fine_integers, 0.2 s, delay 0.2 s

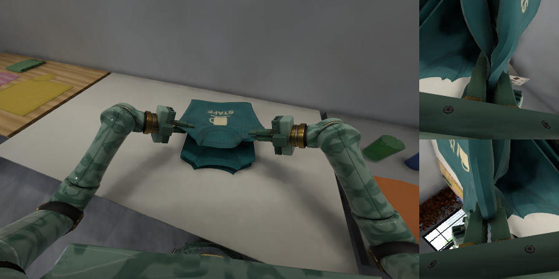R 490 -117 119, 38 78 -49, -47 -30 -83, 6. L 502 106 120, 37 -78 -49, 46 -31 83, 8. Base. Camera 165 6 488, 62 5 -78, 8 -100 0
48975,-11718,11878,-19449,7652,-1000,614,50192,10553,11961,19529,7438,971,815,0,0,0

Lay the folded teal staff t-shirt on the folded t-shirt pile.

47420,-11591,8208,-19489,6711,-2297,670,48616,10571,8291,19552,6454,2401,432,3,-10,0
